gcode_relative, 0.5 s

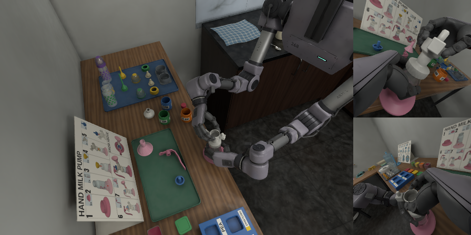R 548 -20 986, -23 79 -57, 96 29 1, 33, tips 15 23 124, 23 70 126, 5 72 126, -13 67 122, -33 73 109. L 542 -23 883, -30 -85 -43, -94 33 -1, 37, tips 16 -19 123, 23 -70 125, 5 -72 126, -12 -44 56, -28 -40 50. Base. Camera 911 308 1733, -30 -53 -79, -82 57 -7

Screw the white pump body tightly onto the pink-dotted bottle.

T1 G91 G1 X0.8 Y-0.3 Z0.5 A0.1 B0.3 C6.3 S18.3
T1 M100 (ring) 0.1 1.5 0.3
T1 M100 (little) 0.9 -3.0 -0.8
T2 G91 G1 X-0.6 Y0.2 Z-0.6 A0.1 B0.1 C-4.5 S40.0
T2 M100 (thumb) -5.9 47.6 18.4
T2 M100 (index) 1.0 -20.3 6.1
T2 M100 (middle) 0.0 -21.7 10.1
T2 M100 (ring) -0.2 -1.4 1.3
